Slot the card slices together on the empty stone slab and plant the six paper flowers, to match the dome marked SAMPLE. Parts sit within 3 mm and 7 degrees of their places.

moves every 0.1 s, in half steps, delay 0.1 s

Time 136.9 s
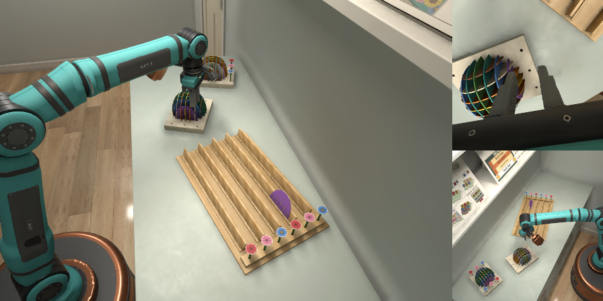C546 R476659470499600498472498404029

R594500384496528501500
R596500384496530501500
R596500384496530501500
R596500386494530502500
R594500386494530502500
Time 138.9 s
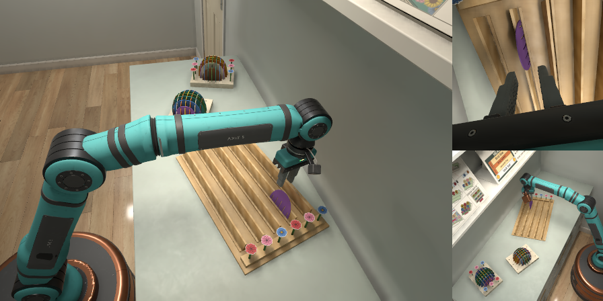C546 R549667383489599495414488450029

hold
R498502499499500498500
hold
hold
hold
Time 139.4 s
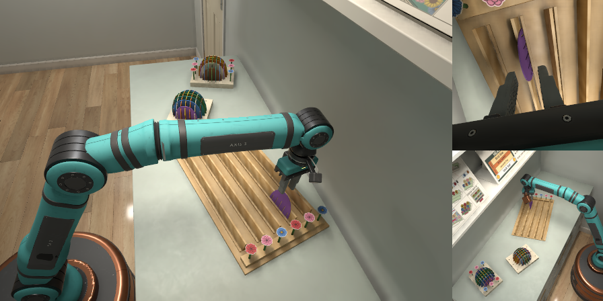C546 R550670381489599494413488451029

R498512499
R496524499
R493536498
R493536498
R493530498
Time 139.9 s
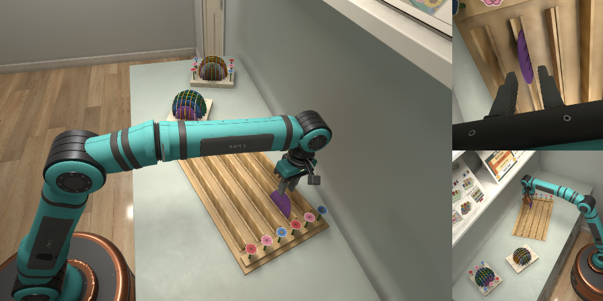C546 R549674381489599494413488451029

R495522497
hold
R498504499
hold
R498498499500500500471
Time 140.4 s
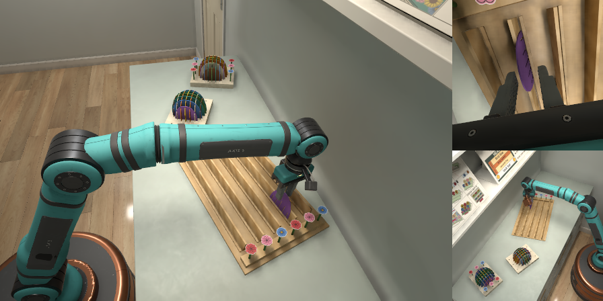C546 R549678381489599494413488451029

hold
hold
hold
hold
hold
R500482500
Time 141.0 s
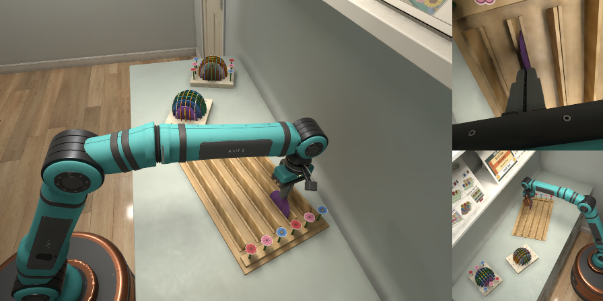C546 R549678381489599494413488451002

R502462501
R505426505
R504398514
R489388538500494500500
R468394566501486498500
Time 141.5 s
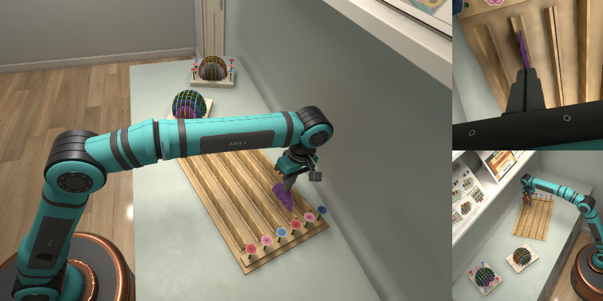C546 R550667382489599494413488451002

R446416595501480498500
R430438611501478498500
R422460620501478498500
R418472623501478498500
R416476623503476497500
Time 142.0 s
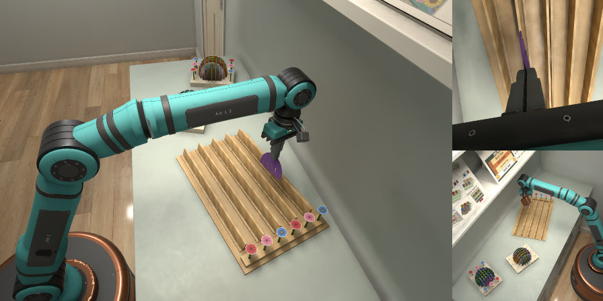C546 R539653401492599493421489440002

R416478623503476497500
R416478623504474499500
R418478623504474499500
R418478623504474499500
R418478623504474499500
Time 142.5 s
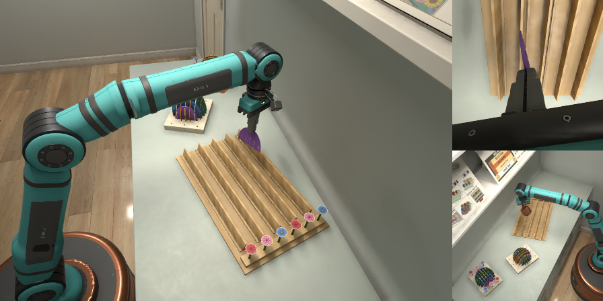C546 R523649427495600493432491427002

R416478623506474498500
R416478623506472498500
R416478623506472498500
R416478623503474497500
R416478623504474499500
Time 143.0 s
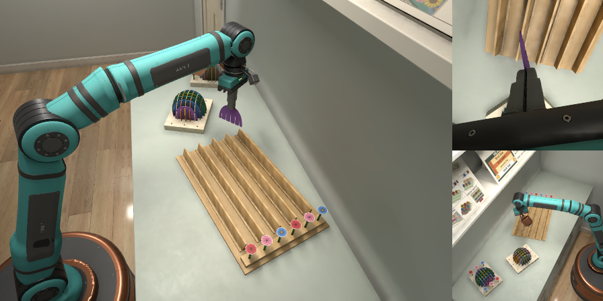C546 R506646452497600495447494415002

R416478623504474499500
R416478623504474499500
R416478623504474499500
R416478623504474499500
R416480621506476498500
